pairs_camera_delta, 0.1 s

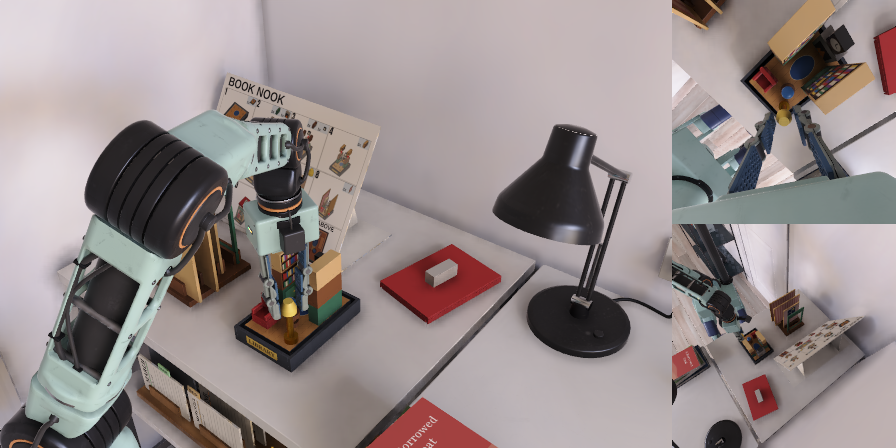R -76 120 1070, 2 82 58, 90 -26 34, 34. Base. Camera 817, -3 -82 -57

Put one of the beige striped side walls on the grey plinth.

position x=-4 y=-20 z=-9 | base forward=+0 left=+0 turn_left=+0.0
